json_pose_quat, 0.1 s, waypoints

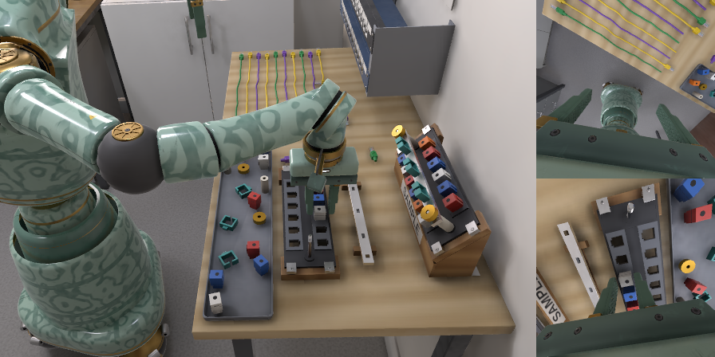R 582 -450 52, 0 0 -100, -96 27 0, 29. L 457 48 227, 0 0 -100, 0 -100 0, 110. Camera 360 -968 625, 18 72 -67, 96 -27 -4
{"right": {"position": [0.582, -0.450, 0.052], "rotation": [0.003, 0.604, -0.797, 0.001], "gripper": 0.029}, "left": {"position": [0.457, 0.048, 0.227], "rotation": [0.000, -1.000, 0.000, 0.001], "gripper": 0.110}}

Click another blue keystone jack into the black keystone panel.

{"right": {"position": [0.573, -0.455, 0.067], "rotation": [0.001, 0.603, -0.798, -0.002]}, "left": {"position": [0.457, 0.048, 0.228], "rotation": [0.000, -1.000, 0.000, 0.000]}}
